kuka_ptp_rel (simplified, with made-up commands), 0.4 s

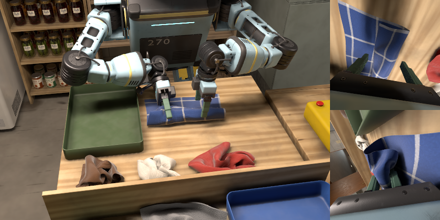R joints 112 26 -110 133 10 -97 20, 481 -65 32, 87 9 -48, -49 0 -87, 25. L joints 108 25 -73 105 84 -98 -12, 470 56 62, -1 -11 -99, 100 0 -1, 90. Torso joints 367. Base. Camera 1441 -201 832, -78 10 -62, 14 99 -1

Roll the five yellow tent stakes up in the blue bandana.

R: GRIP(16.0)
L: PTP_REL {A1 -2.21, A2 0.31, A3 -1.32, A4 0.14, A5 -2.44, A6 1.75, A7 -0.48}
